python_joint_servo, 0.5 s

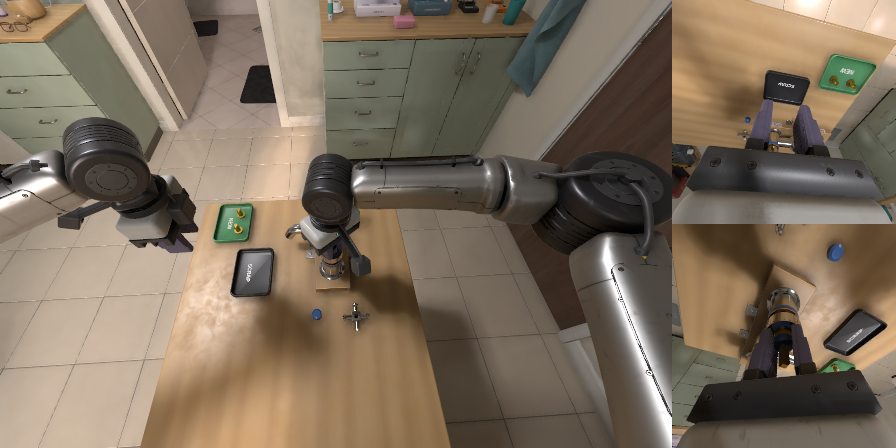R joints 95 19 -98 100 94 -83 -135, 487 -11 130, 0 0 -100, -58 81 0, 21. L joints 96 52 -86 112 96 -96 -29, 478 244 206, 0 0 -100, 100 1 0, 28. Torso joints 305. Base. Camera 231 -4 592, 55 -4 -83, -6 -100 0
right.servo_j([1.661, 0.326, -1.710, 1.742, 1.638, -1.448, -2.361])
right.gripper.move(0.021)
left.servo_j([1.668, 0.912, -1.501, 1.962, 1.683, -1.678, -0.505])
left.gripper.move(0.028)
torso.move(0.305)
base.move(0.000, 0.000, 0.000)

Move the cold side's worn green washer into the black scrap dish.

right.servo_j([1.688, 0.326, -1.718, 1.743, 1.663, -1.443, -2.363])
right.gripper.move(0.001)
left.servo_j([1.670, 0.911, -1.500, 1.961, 1.685, -1.680, -0.505])
torso.move(0.304)
